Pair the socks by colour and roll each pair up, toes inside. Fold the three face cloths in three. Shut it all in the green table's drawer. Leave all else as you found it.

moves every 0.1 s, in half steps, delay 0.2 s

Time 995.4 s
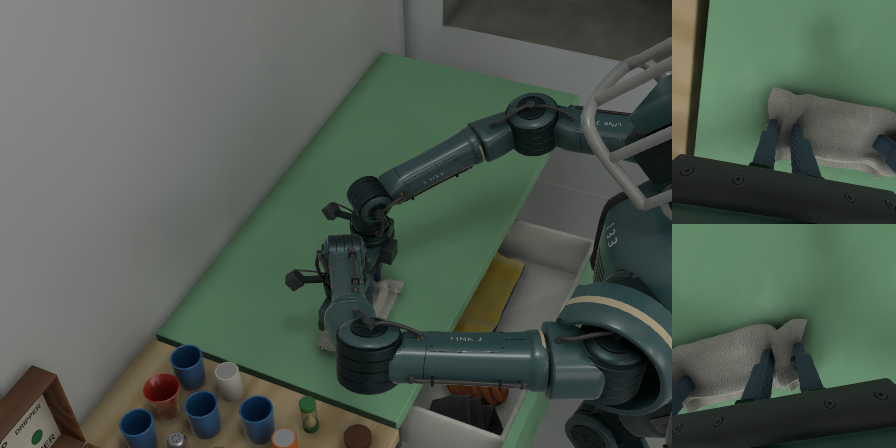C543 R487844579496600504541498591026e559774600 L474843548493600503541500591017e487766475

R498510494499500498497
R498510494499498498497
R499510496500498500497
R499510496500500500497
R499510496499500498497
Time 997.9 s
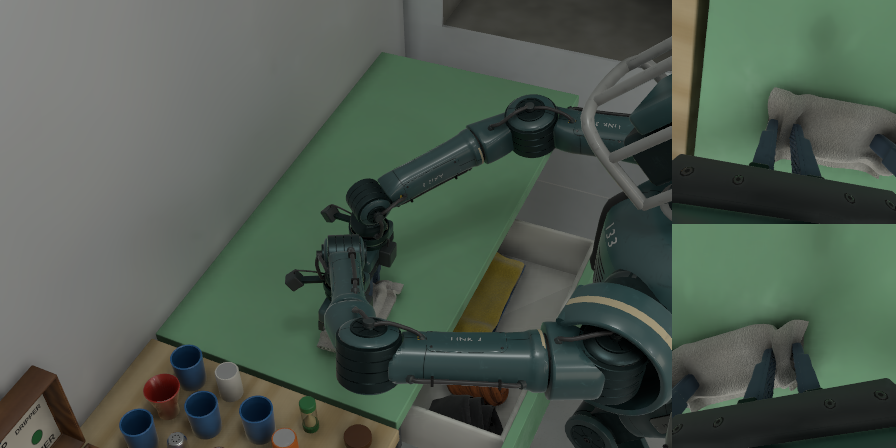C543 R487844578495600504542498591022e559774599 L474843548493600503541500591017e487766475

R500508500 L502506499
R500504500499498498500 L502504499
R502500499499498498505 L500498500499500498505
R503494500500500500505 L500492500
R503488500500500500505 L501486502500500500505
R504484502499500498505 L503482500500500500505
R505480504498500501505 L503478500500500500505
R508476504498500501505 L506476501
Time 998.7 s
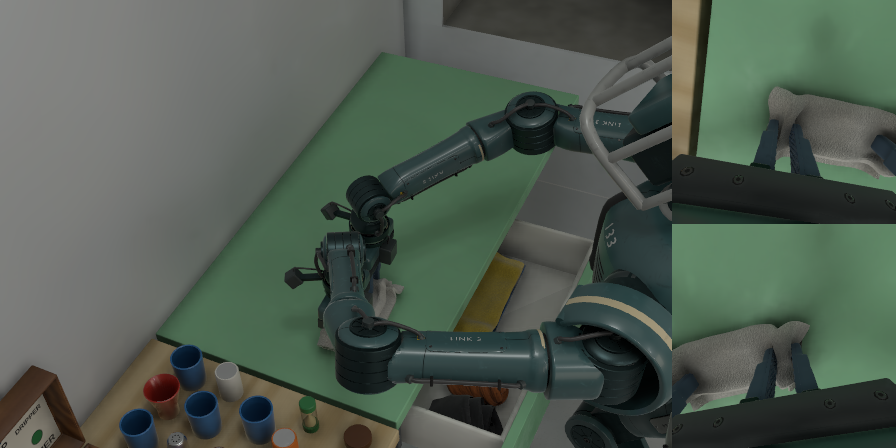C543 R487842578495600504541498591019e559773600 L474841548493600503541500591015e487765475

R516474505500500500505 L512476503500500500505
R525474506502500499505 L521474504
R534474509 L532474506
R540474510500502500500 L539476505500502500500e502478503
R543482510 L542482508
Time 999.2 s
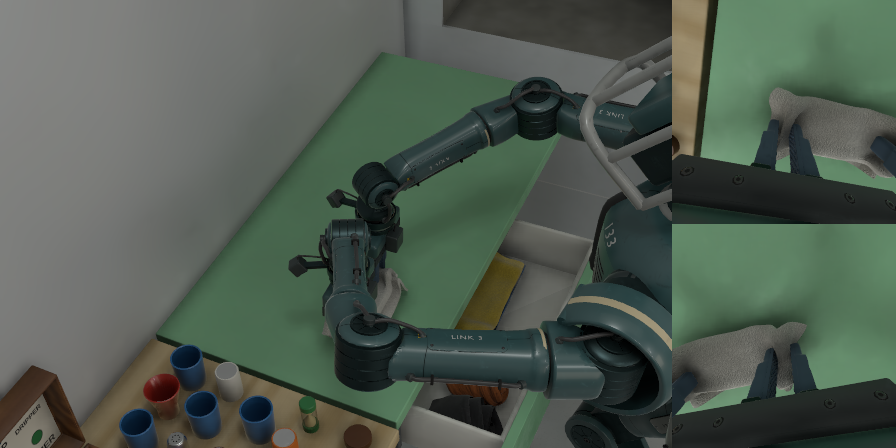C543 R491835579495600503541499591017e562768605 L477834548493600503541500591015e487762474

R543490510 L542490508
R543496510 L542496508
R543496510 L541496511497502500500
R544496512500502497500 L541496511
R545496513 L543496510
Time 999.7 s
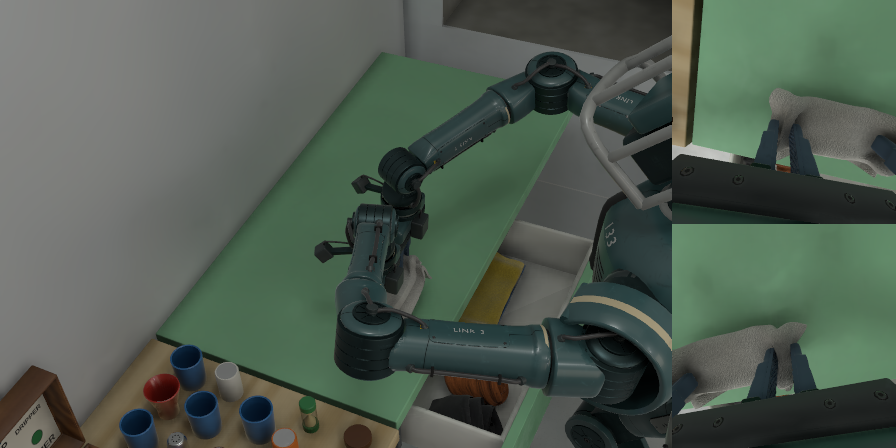C543 R502831581495600503542499591017e570764616 L489830551494600504542499591015e488758476

R544498512 L543498510
R545498513500500500500 L544498512500502500500
R545498513 L545498513
R545498513 L545498513
R547500515502502499500 L545500513e506492528
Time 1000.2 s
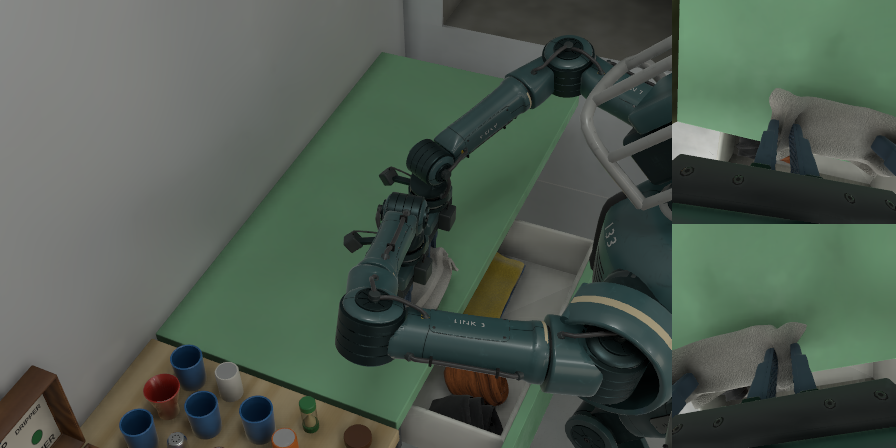C543 R514830584495600503543499590017e578762624 L501829554494600503543500590015e489757481

R543500513 L540500512500502500500e507490525
R526500508 L526500508
R510500503
hold
hold
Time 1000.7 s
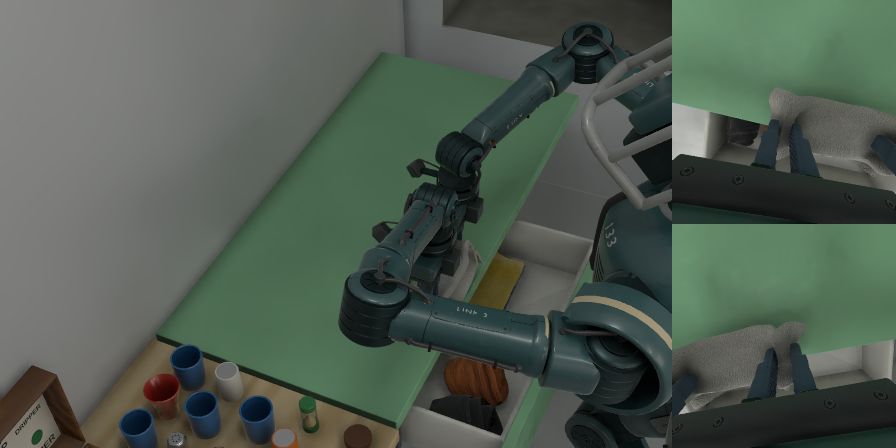C543 R525830587495600503544499590017e586761630 L511828557494600503544500590015e490755487

R519500505 L518500504
R539500511 L536500510
R547500515 L547500515
R545500516500502500500e537490519 L545500513500502500500
R547500515 L545502513
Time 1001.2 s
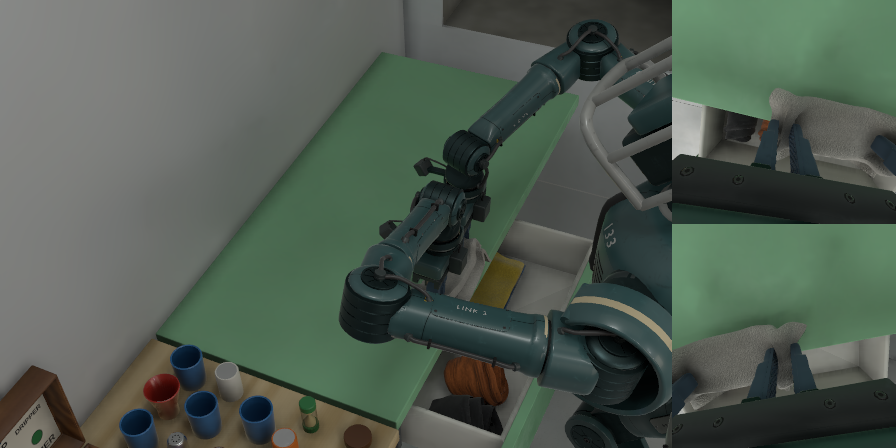C543 R529830588495600503544499590017e590761632 L515828558494600503544500590015e491755490

R549502515 L547502515
R551504517 L549504515
R551504517 L552506515
R549506515 L549506515500502500500
R549506515500502497500 L549506515
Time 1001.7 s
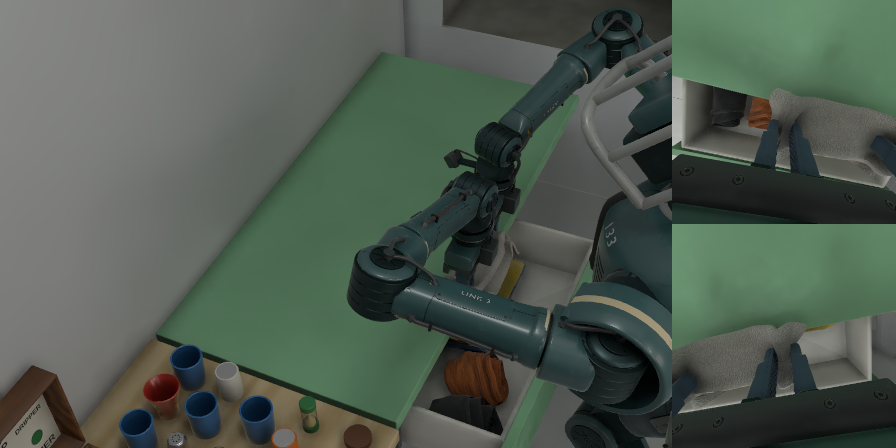C543 R542830592495600503545499589017e602760638 L528829562494600503544500590015e494755499

R548506516 L547508515
R545508516 L544508514e521498537
R539510515 L540508512
R535510513 L534510512
R531512511 L529512511500502500500
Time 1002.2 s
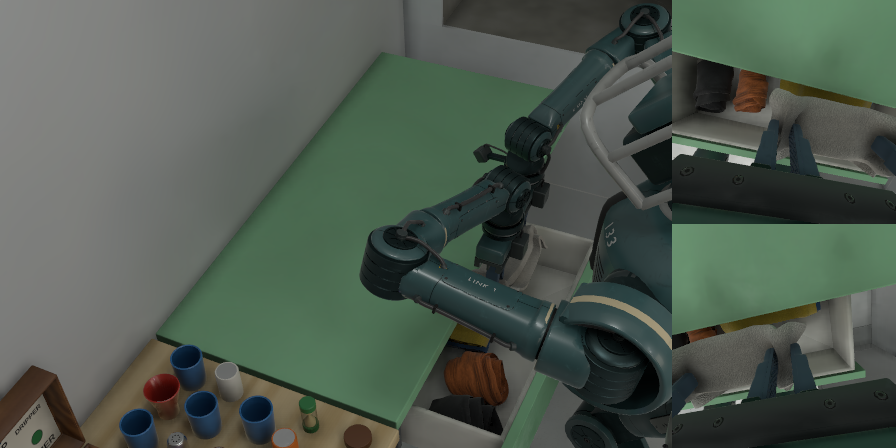C543 R556832596496600503545499589017e615761641 L541831566494600504545500589015e498756509

R526516511 L524516509
R522522509 L520522507
R518526507500502500500 L516528505
R515530506 L514532505
R512530506 L510532503
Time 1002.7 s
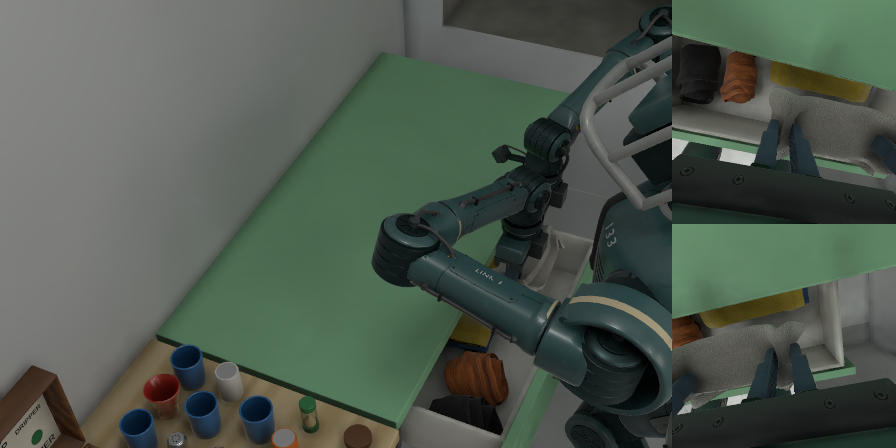C543 R564836599496600503545499589017e623764643 L549835569494600504546500589015e502758516

R509528506e499504498 L508530501
R505526504e497504500 L506526501
R504520502 L503522500
R504516502 L503518500
R502510503 L501510502
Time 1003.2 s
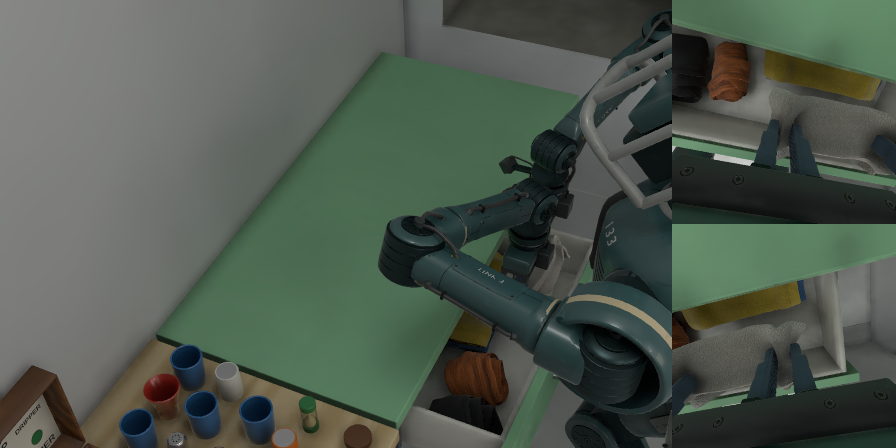C543 R566844600495600503546499589017e625766643 L552842570494600504546500589015e504763519

R501506502 L500506500
L499504498
hold
hold
R501506502 L500506500
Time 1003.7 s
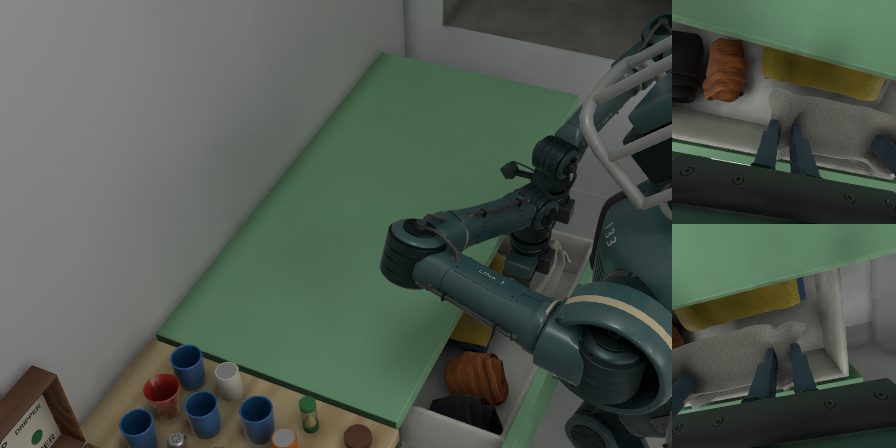C543 R567846600495600503546500589017e625768643 L552845571494600504546499589015e505765520

R501514502 L502512499
R504526502 L503520500
R505536504 L504526502
R505540504 L504530502
R505542504 L506534501
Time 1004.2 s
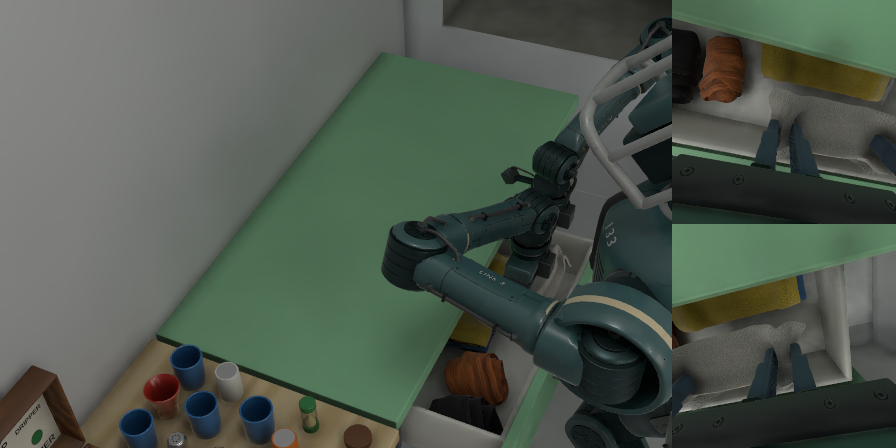C543 R567850600496600503546500589017e625769643 L553848571494600504546500589015e505766521

R505544504 L507536502
R506544505 L505534504e513516513
R504542505 L505534504e511514511
R504544505 L505534504500502500500
R506542505 L504534505
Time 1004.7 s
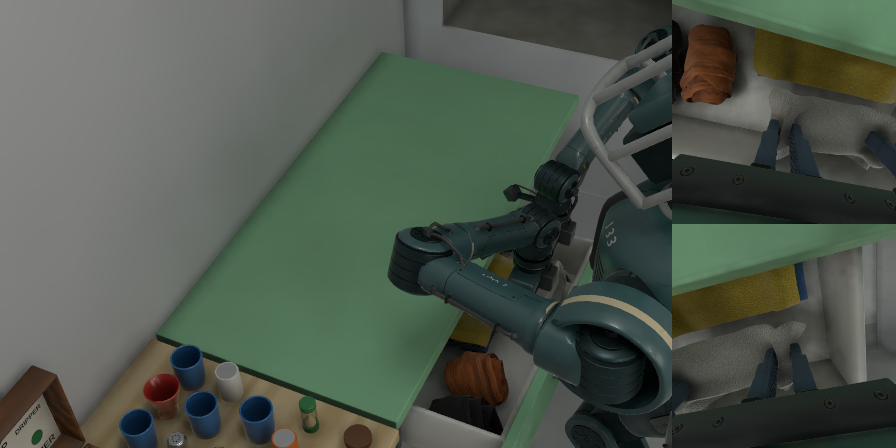C543 R569862601496600503546500589017e624774643 L554858572494600503546500589015e507772523

R505538506 L504530505
R504528505 L504522502
R502518503 L503514500
R501508502 L500506500
R501504502
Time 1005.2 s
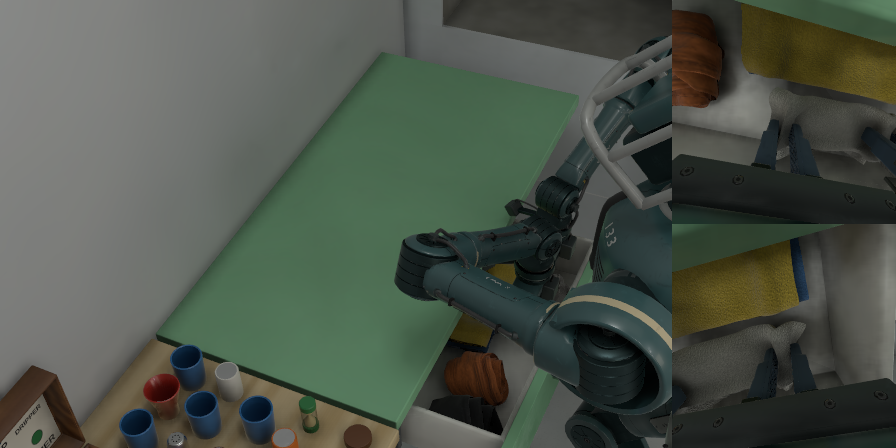C543 R570871602495600503547500589017e623779642 L555865573494600504546500589015e510777525

hold
hold
R500500500502500499500 L499502498
R499502498 L498502497
R496506495 L495504494
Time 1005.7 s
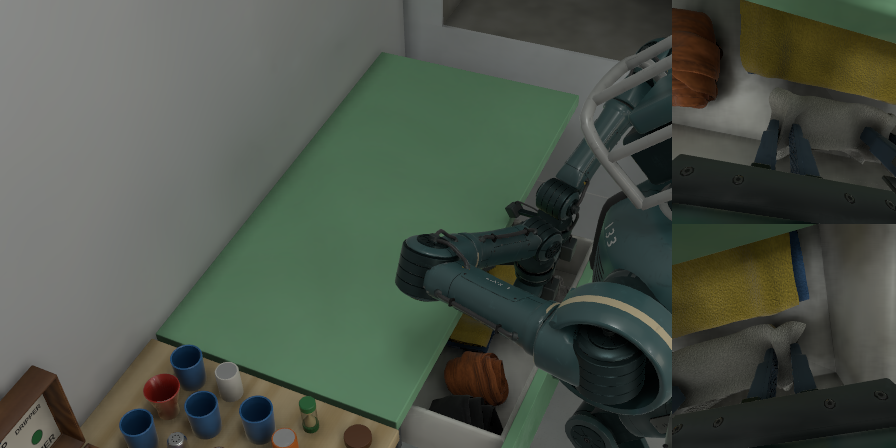C543 R570872602495600503546500589017e623780642 L555866573494600504546500589015e510778525

R494508495 L494508492
R494510495 L494510492
R495510494e483502498 L494508492
R495510494 L493508490
R494510495 L493510490
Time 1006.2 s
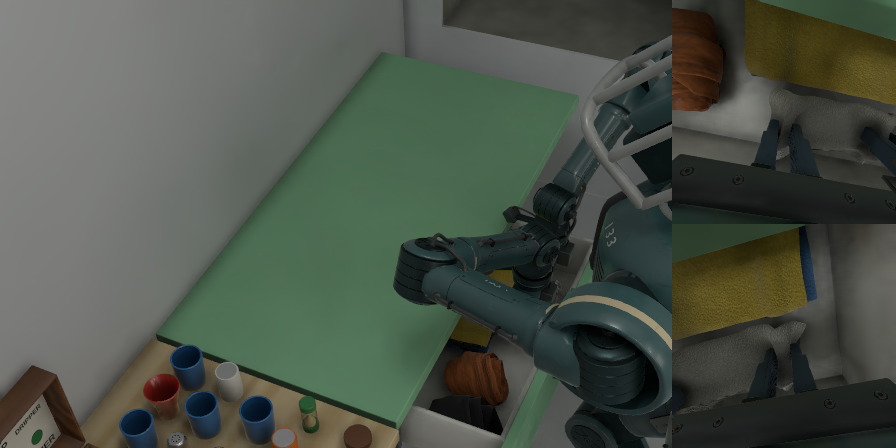C543 R568874601496600503547500589017e620781642 L554868571494600504546500589015e509778524

R494510495 L494510492
R494510495 L492510493
R495508496 L494508495
R496506498
L499502498
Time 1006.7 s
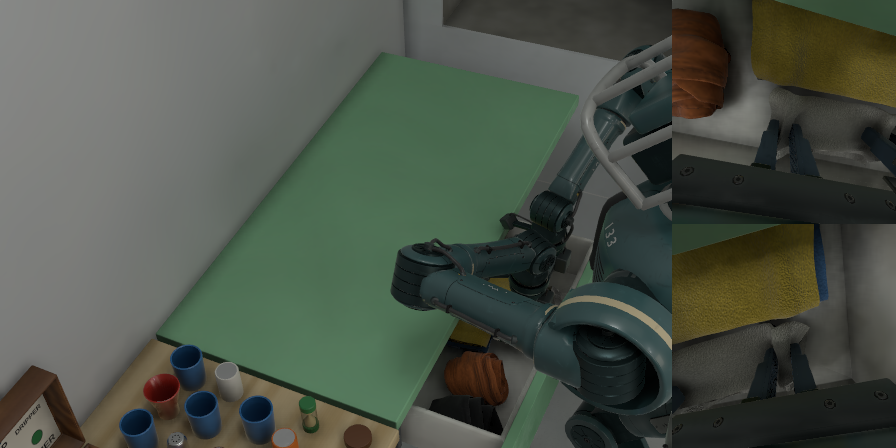C543 R567876599496600503547499589018e617782641 L552870569494600504546500589015e508780523

R500504500
hold
hold
L501502502
L501504502
R501504502 L502508503500500500505
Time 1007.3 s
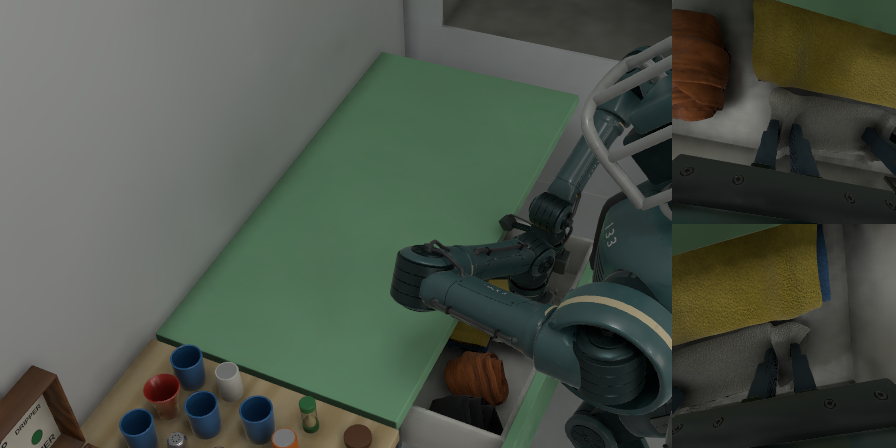C543 R567877599496600503547499588018e616783641 L552871569494600504546500589015e508780522

L502512506
R501506502 L502512506
R501506502500500500505 L502512503500500500505e509504508
R501506502 L501514502
L498514501
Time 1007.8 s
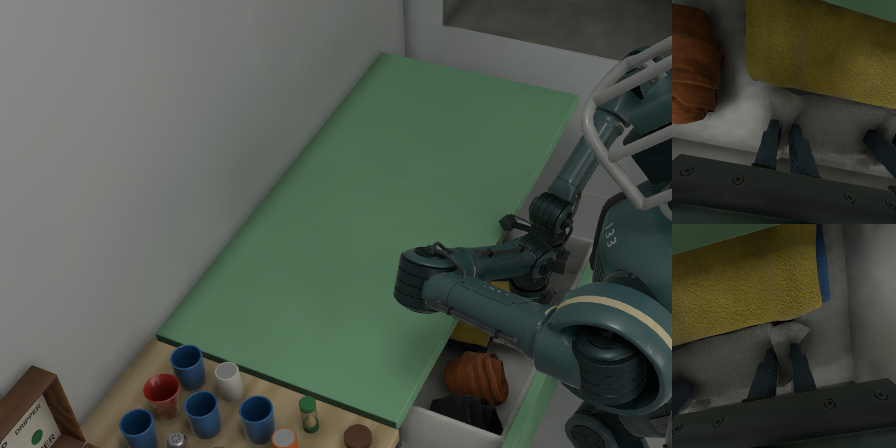C543 R567877599496600503546499589017e616783641 L553873570494600504546500589014e509782523

R501508502 L498512497
L498512494
R502508503 L499512496
L498510497
hold
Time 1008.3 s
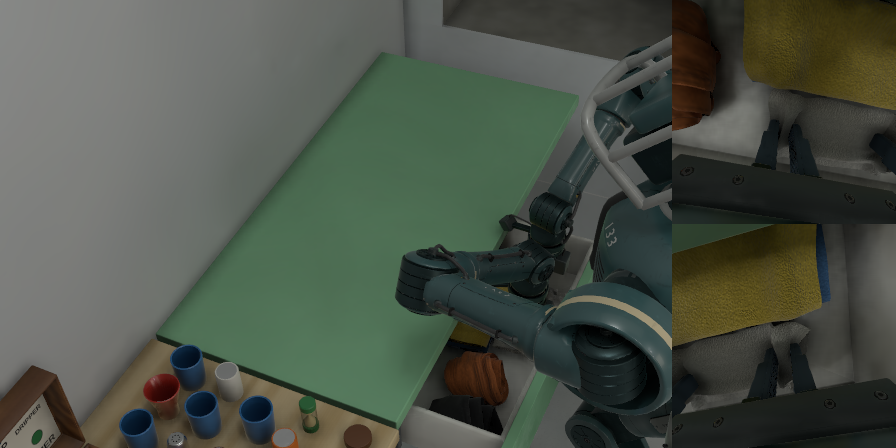C543 R567877599495600503546499589017e616783641 L552876570494600504546499589014e510783523

hold
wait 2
R505508506502500499513 L497506492498500501513
R507508512 L493504488
hold
hold
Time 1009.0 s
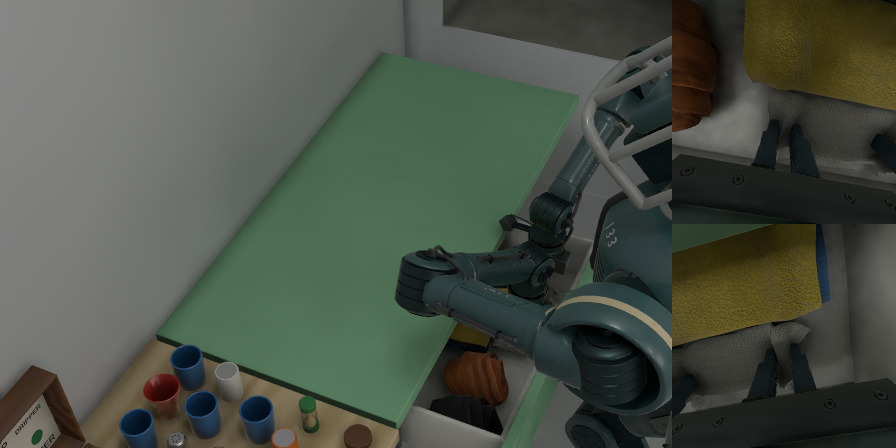C543 R567877599495600503546499589022e616783641 L552877569494600504546499589020e509784523

L499502498497500500497
hold
hold
hold
R505506506500500500513 L495504494500500500515
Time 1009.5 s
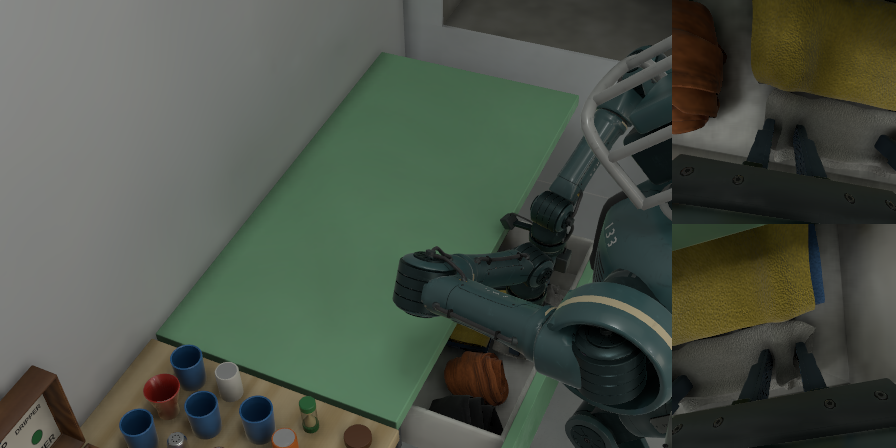C543 R567878600495600503546499589030e617783641 L552877568494600503546500589025e509783522

R506506511 L494504489
R504506509 L496502491498500501500
R502506503
L500502500498500501497
hold
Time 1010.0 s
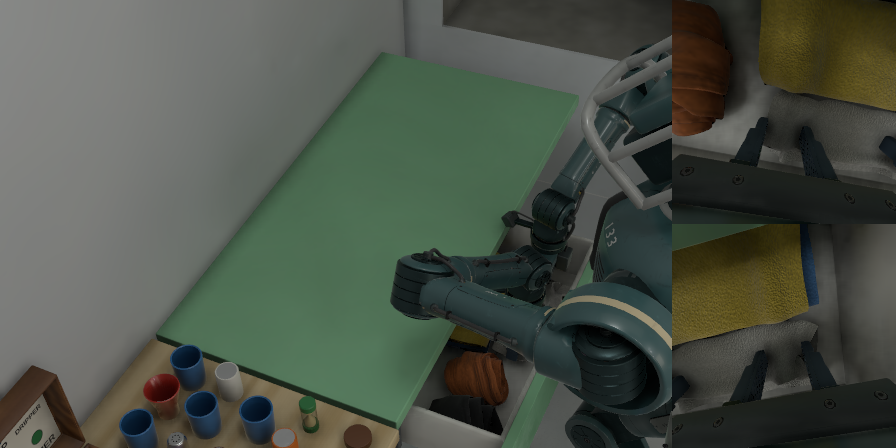C543 R568878602495600503546499589043e619782641 L551877567494600503546500589040e508783521

L499502498500500500500
hold
hold
hold
R505506506502500499513 L496502495498500501515
R506506511 L493502490
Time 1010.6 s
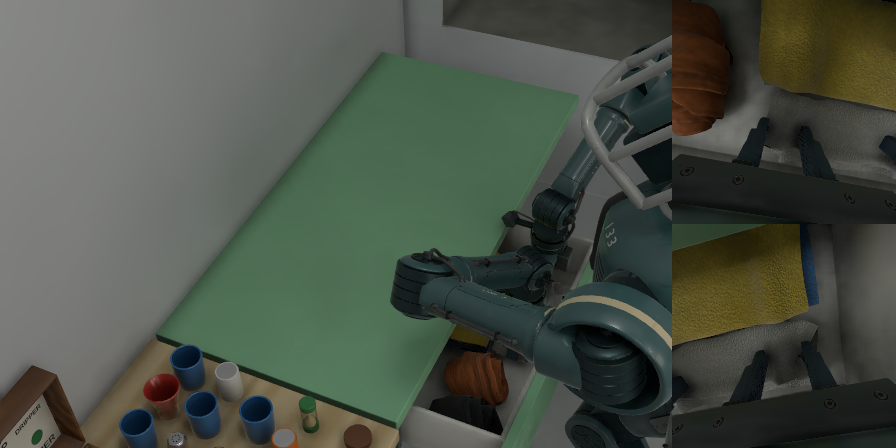C543 R568878602495600503546499589043e619782641 L551877567494600504546500589037e508783521

hold
R502506503 L499502498
L500502500
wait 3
R504506505499500498509
R505506506
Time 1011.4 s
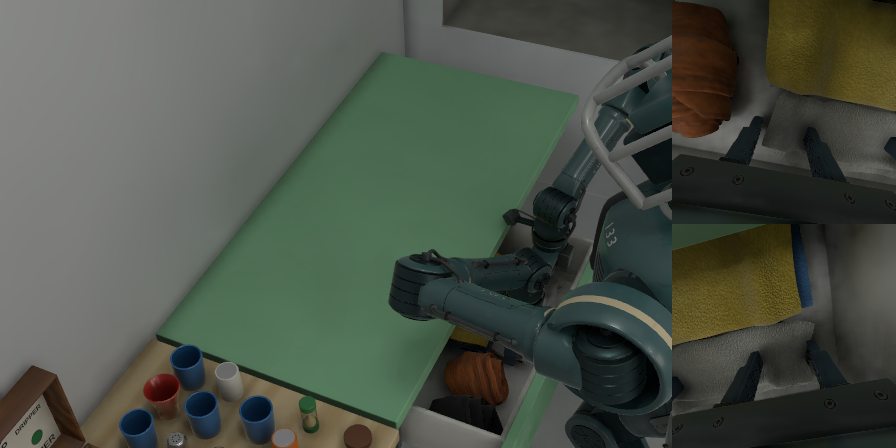C543 R569878603495600504546499589056e620782642 L550877565493600503546500589052e507783521

R504506505
hold
hold
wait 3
R501498502 L500496500
R501490502 L500486500
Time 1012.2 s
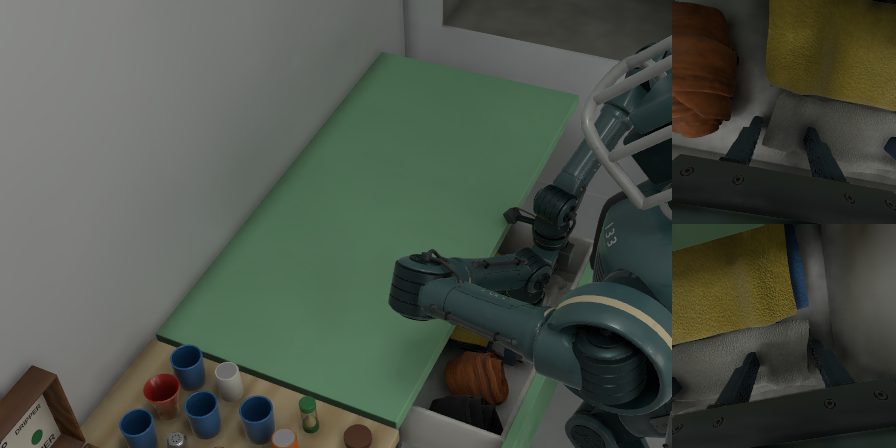C543 R569878604495600503546500589064e621782642 L550877565493600503546500589052e507783521

R500480500 L500476500
R499468498 L498468501e496476501
R500464497 L500464500e496472501
R499464498 L501464502e493472498
R500464497 L503464500
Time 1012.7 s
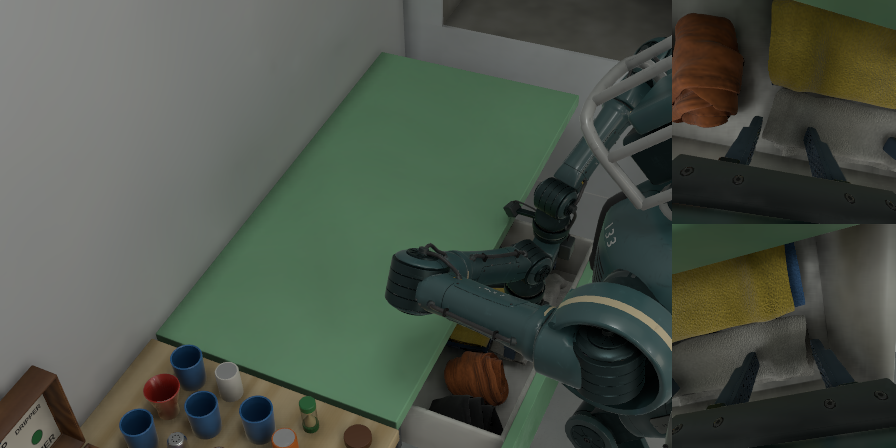C543 R569872604496600503546499589065e622780642 L550871565493600503546500589052e506780520

R500466497 L501466502
R502472499 L503474500
R499482498 L501482502
R500492500
L500498500
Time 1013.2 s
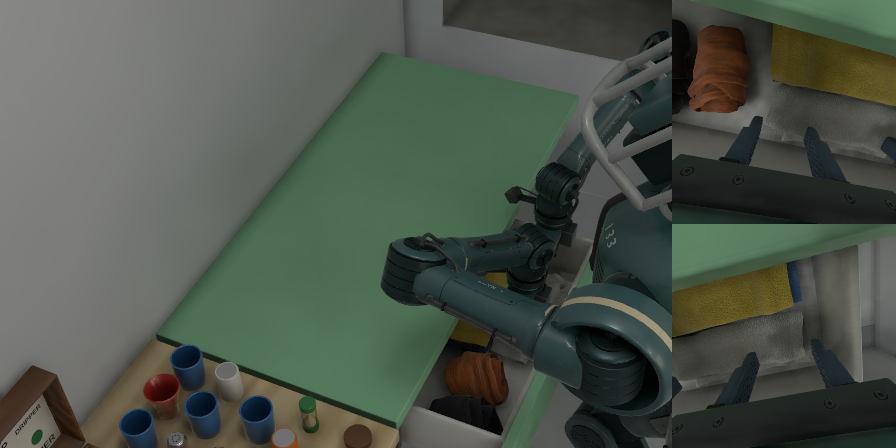C543 R570864604496600503546499589065e625776643 L551862566493600503546500589052e505774520

R500500500
hold
L500500500500500500488
L503500500499500498500
hold
L506502501499500496500
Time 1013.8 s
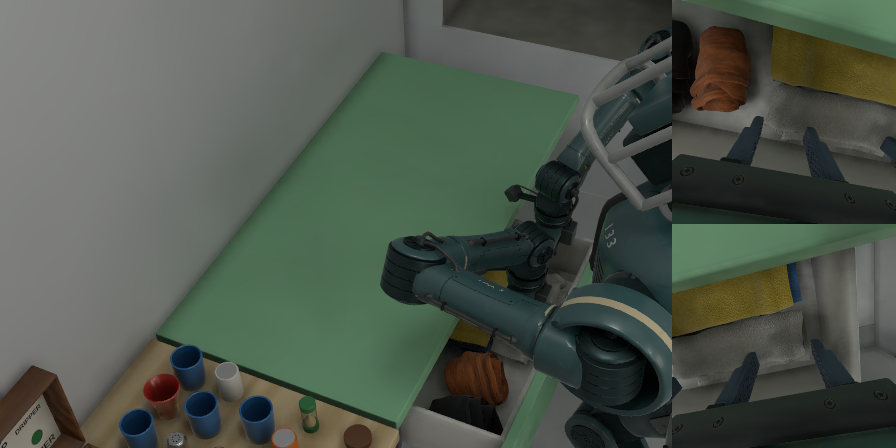C543 R570863604496600503546499589065e626775643 L551862566493600503546500589046e505773520

L508504501497500492500
L511508501496500491500
L514510502496500491500
L516510501496500491500
L516512501496500491500
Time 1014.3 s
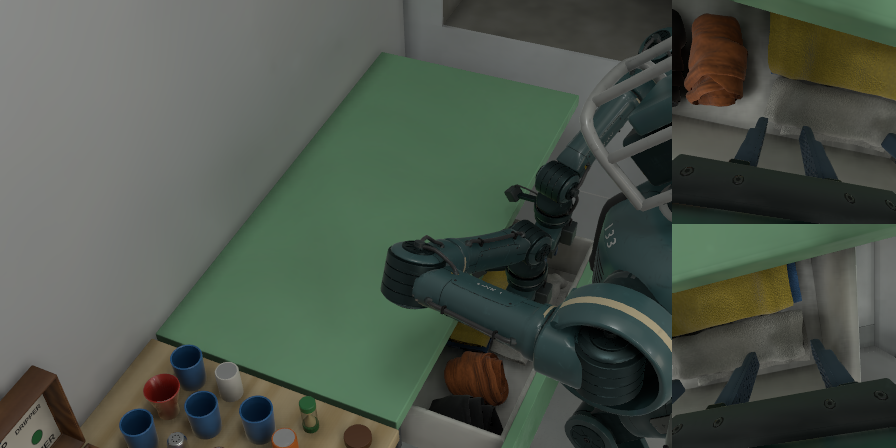C543 R570863604496600503546499589065e626775643 L553863566499600500546500589040e505775519

L514514502496502491500
L514514502494502489500
L516516501496500491500
L516518501497500492500
L517520499497500492500
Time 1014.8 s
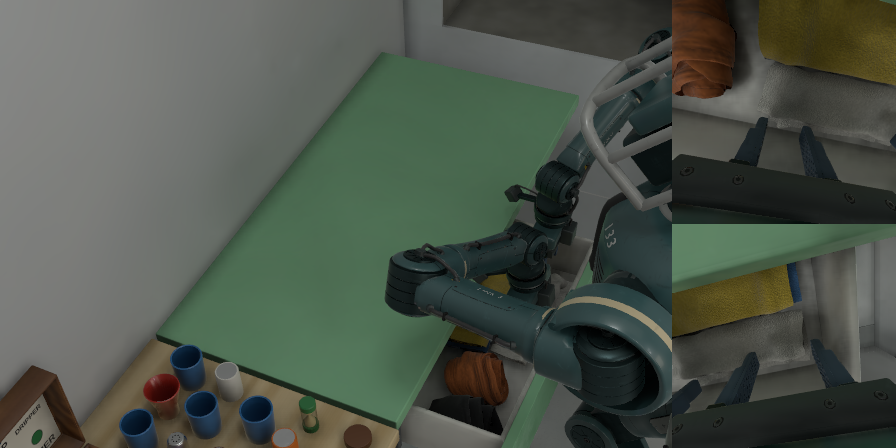C543 R570863604496600503546499589065e626775643 L557866566509600495547500588040e505780520

L516524501498500494500
L514526499496500495500e510516507
L512524499496500495500
L507522500
L502520499
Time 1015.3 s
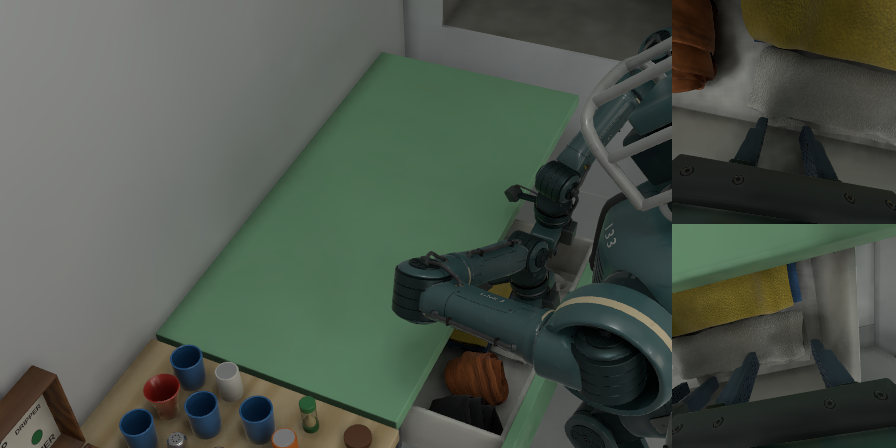C543 R570863604496600503546499589065e626775643 L561873566514599492547500588040e508785521

L500514500
L500508500
hold
hold
L500500500
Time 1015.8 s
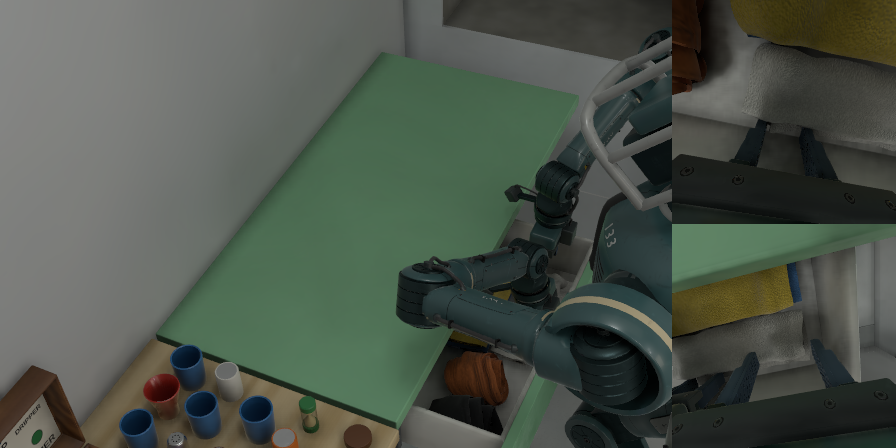C543 R570863604496600503546499589065e626775643 L562876566515598492547500588040e509788521

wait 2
L500506500
L500510500
L501512502
L501512502
L500508500
hold
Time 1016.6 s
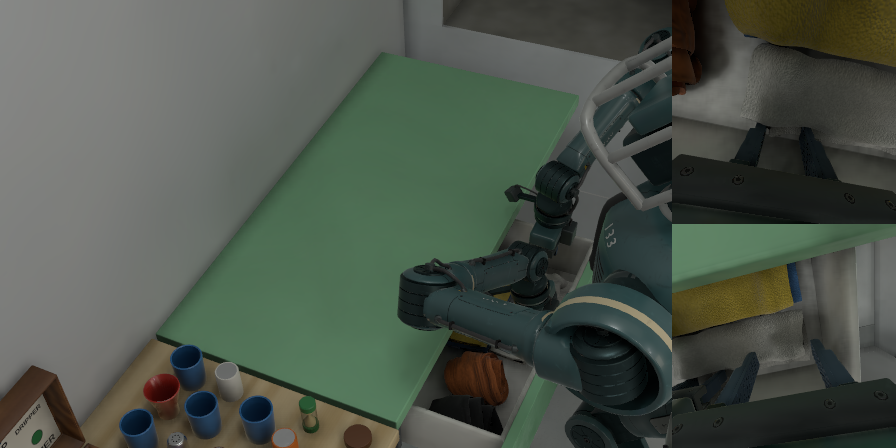C543 R570863603496600503546499589065e626775643 L562878566515598492547500588040e509790521

hold
L496506495500500500508
L497506492
hold
hold
hold
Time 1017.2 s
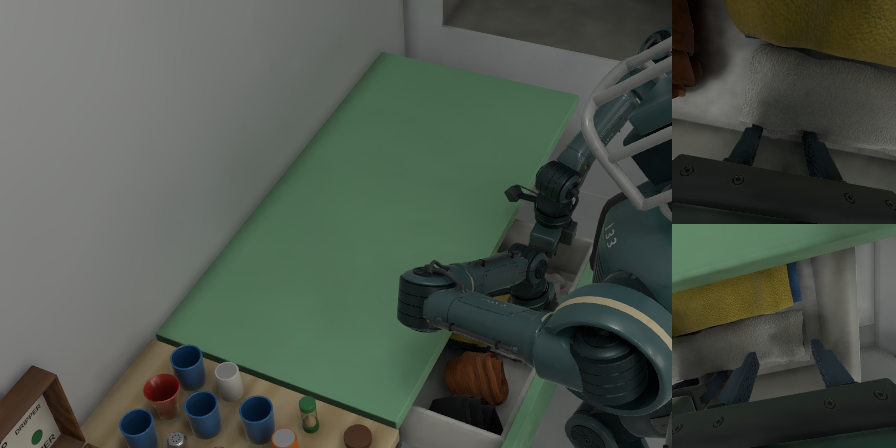C543 R570863603496600503546499589065e626775643 L562879566515599492547500588048e509790521

hold
L497506492498500501508
L496506491
L497504492
hold
hold
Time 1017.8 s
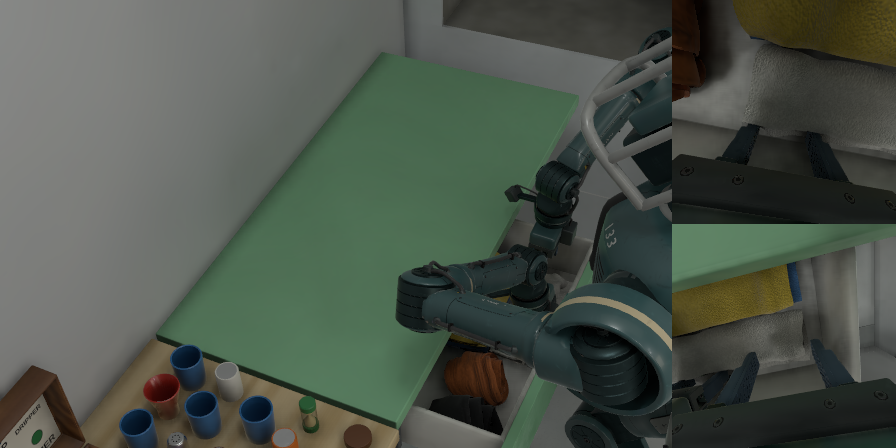C543 R570863603496600503546499589065e626775643 L561879565515599492547500588056e509790520

hold
hold
L497506492499500498508
L494506489
hold
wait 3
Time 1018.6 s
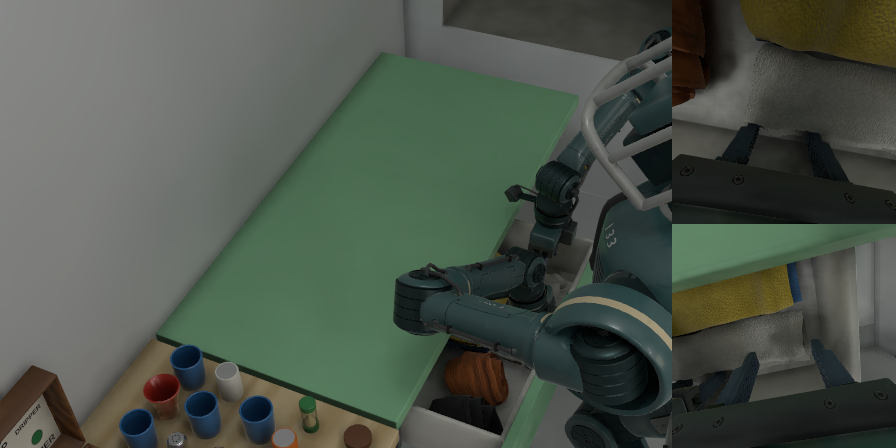C543 R570863603496600503546499589065e626775643 L561879564516598493547499588057e508790519

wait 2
L500498497
L499490498
L497478500
L496466501500500503500e494472502
L492462503502500506500e494462505
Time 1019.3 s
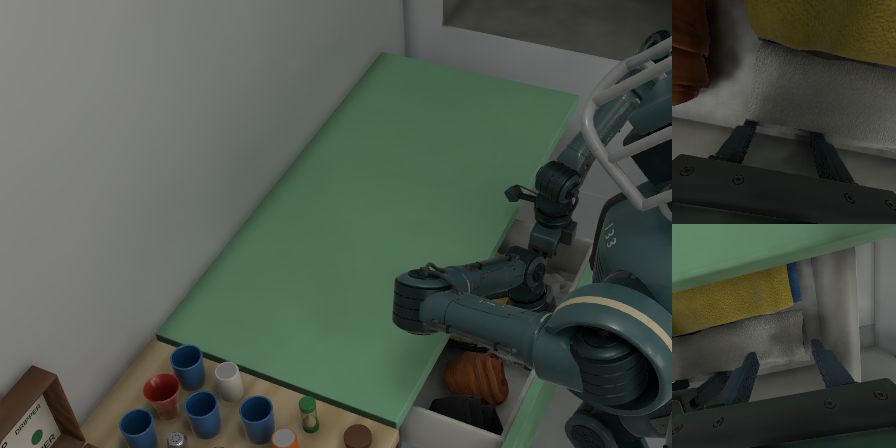C543 R570863604496600503546499589065e626775643 L560878563516598492547500588064e507789519

L489464506506500511500e494462505
L485466507508500514500
L483466508507500515500
L479468509507500515500
L477470510507500512500
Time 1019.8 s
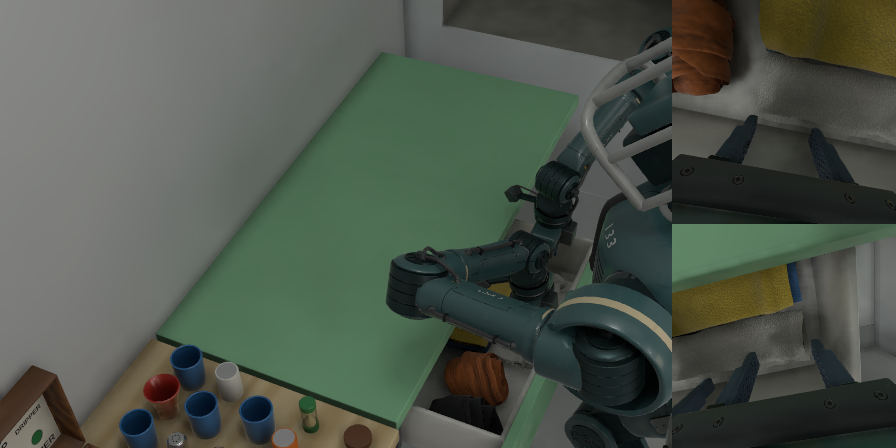C543 R570863604496600503546499589065e626775643 L558868565508600496547500588064e506780520

L480478507506500511500
L488486504503500508500
L494494502
hold
hold
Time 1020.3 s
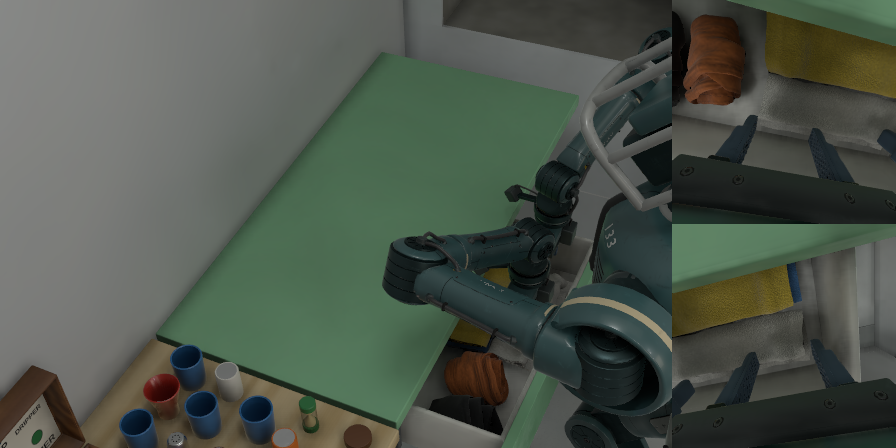C543 R570863604496600503546499589065e626775643 L553861567497600501547500588064e505773520

hold
hold
hold
L502500499
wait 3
R500490500500502500460 L500494500
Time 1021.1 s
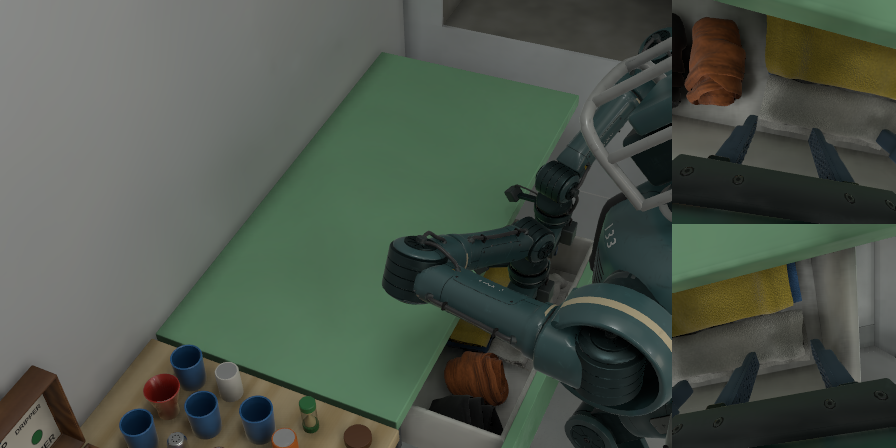C543 R570863604496600503546499589065e626775643 L553861567497600502547500588064e505773520

R500478497500504500460e500486500 L500486500
R501462494500508500460 L497472500
R502450493499512498460 L496460498
R501452492497518500460 L492448496
R501462489498524501463 L490442493
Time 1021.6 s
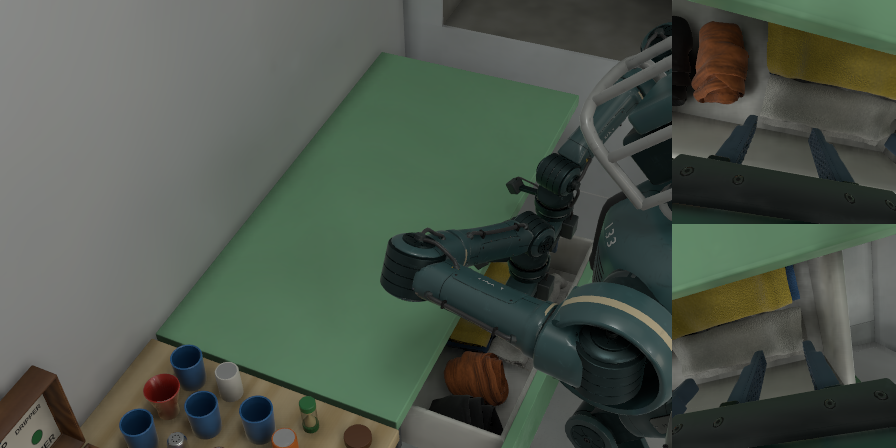C543 R570857603496600503550499587042e626773643 L553857566497600502547500588064e505771520

R502474483501528502500 L486444488500498500500e486458478
R499482478503532500500 L482448483
R498488474504536502500 L473454478500498503500
R498490471502536503500 L467460470500496503500
R500492470502536503500 L460462460501496502500
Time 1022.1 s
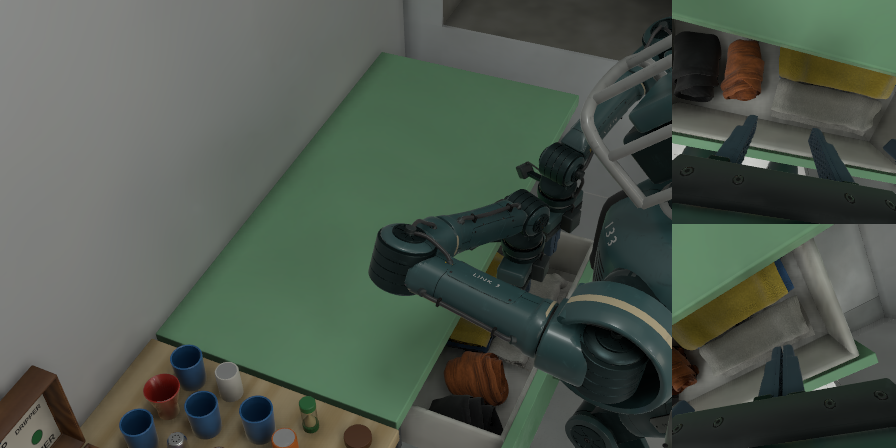C543 R570848598496600505570499571000e626770643 L549842563497600502546500589064e501761514

R501496472502536503500 L453464452501496502500
R502498473504536502500 L451468449
R502498476507534502500e461504495 L449472451500498503500
R503500475507534502500e460504493 L449476451500496503500e483474425
R505500476507536502500e461510492 L452478451500496503500
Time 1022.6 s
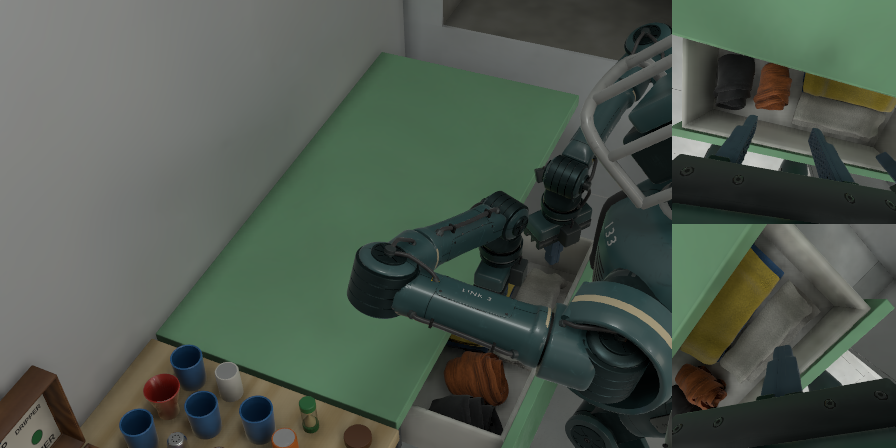C543 R570847591496599510590499543000e619772642 L537832551495600503544500590064e493754498

R507500477507536502500e461514489 L453480455
R507500477507534502500e460514488 L452484454500496500500
R507500477508534501500e457514487 L453486455500496500500
R509500478507532500500e460510488 L454486457500498503500
R507500482506528501500 L462490464500498503500
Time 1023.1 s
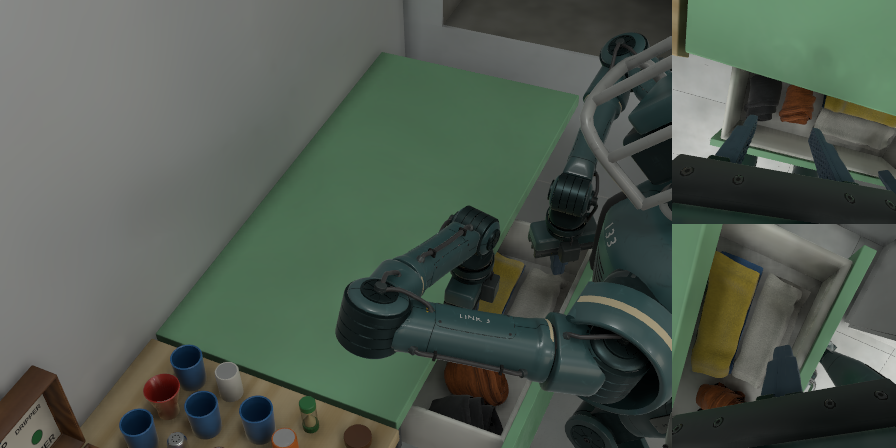C543 R572847584499598517599499512000e607774640 L523826538493600504540499591064e490750478

R506500488504522502500 L471496472
R506500491503514500500 L480498480
R504502495502508499500 L487498487
hold
R500500500 L497500500500498500500
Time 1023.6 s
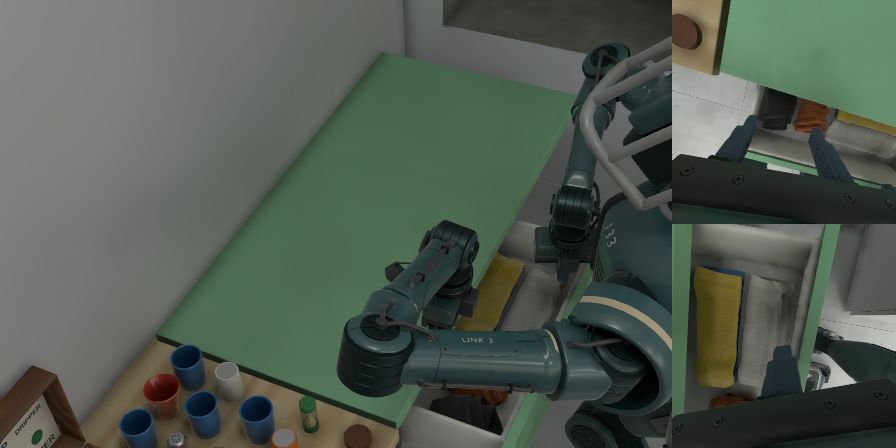C543 R574847580502598522600500491000e599777637 L515824530492600504540500592064e490750463

hold
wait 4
R502498499
hold
R500500500
hold
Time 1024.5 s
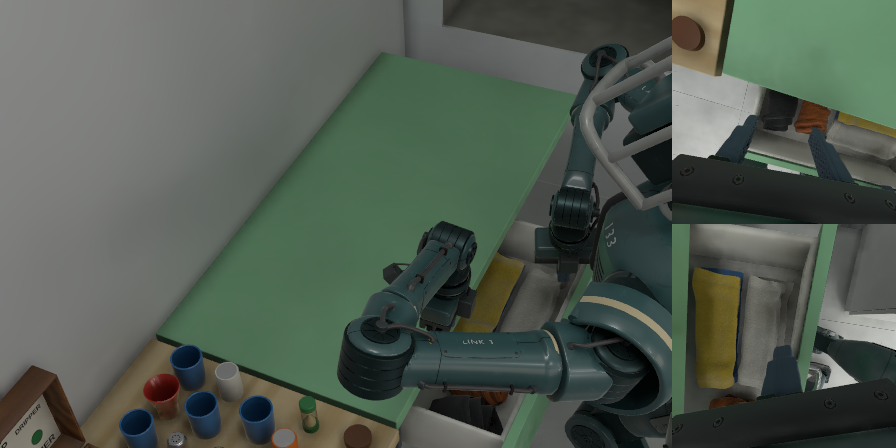C543 R574847580503598522599499490000e599777637 L514824530492600504539500592064e490750462

hold
R502500499500502500500
R503500498501504502500
R502500493503508500500
R504500492504510499500
R506502488504514499500
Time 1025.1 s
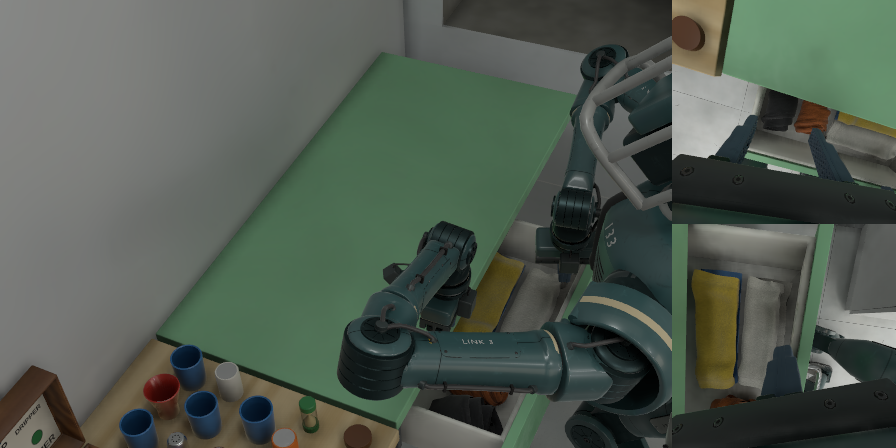C543 R574847580503597523599500488000e599778637 L514824530492600504539500592064e490750462

R509504486504518499500
R513504485504518499500
R515504486504516499500
R515506483503518498500
R516508485503518498500
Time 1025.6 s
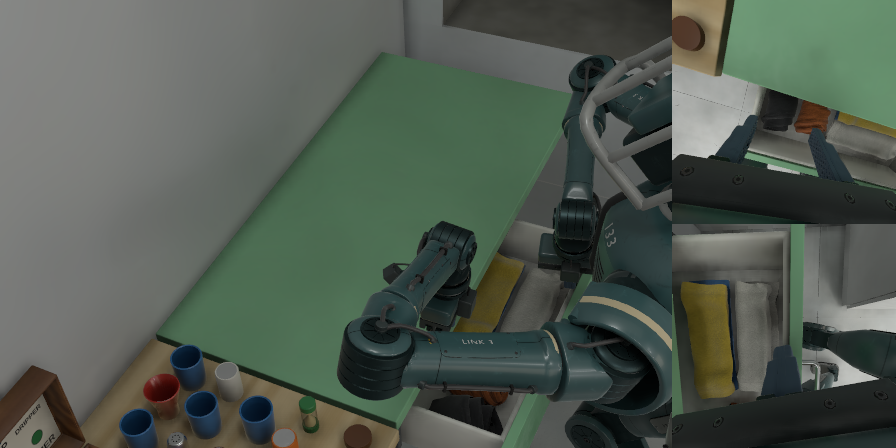C543 R577847576507596526596500473000e593781634 L514824530492600504539500592064e490750462

R518510484504518499500
R521512484506516501500
R522518483504512502500
R524528482502508503500
R517536487504506505500
